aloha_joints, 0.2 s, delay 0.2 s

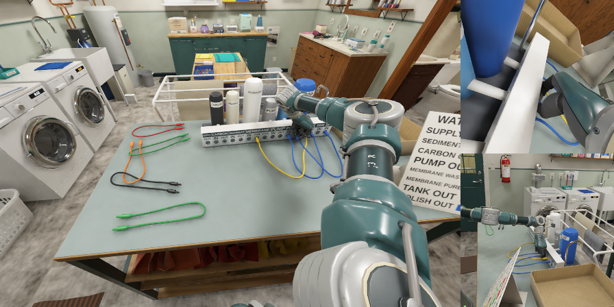R joints 102 70 -120 57 -110 87 -63, 449 -681 899, 7 0 -100, -59 -81 -4, 7, tips 12 37 124, 19 58 126, 6 59 125, -10 43 56, -22 42 51. Torso joints 653. Base. Head -36 43. Camera 117 -55 1380, 59 -43 -68, -59 -81 0
[1.777, 1.227, -2.100, 0.999, -1.913, 1.526, -1.107, 0.07, 0.012, 0.037, 0.124, 0.019, 0.058, 0.126, 0.006, 0.059, 0.125, -0.010, 0.043, 0.056, -0.022, 0.042, 0.051, 0.653, 0.000, 0.000, 0.000, -0.627, 0.749]

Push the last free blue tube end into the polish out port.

[1.787, 1.226, -2.097, 1.012, -1.923, 1.533, -1.103, 0.00, 0.021, 0.072, 0.106, 0.020, 0.039, 0.118, 0.005, 0.040, 0.115, -0.011, 0.042, 0.056, -0.021, 0.042, 0.051, 0.653, 0.000, 0.000, -0.001, -0.626, 0.749]
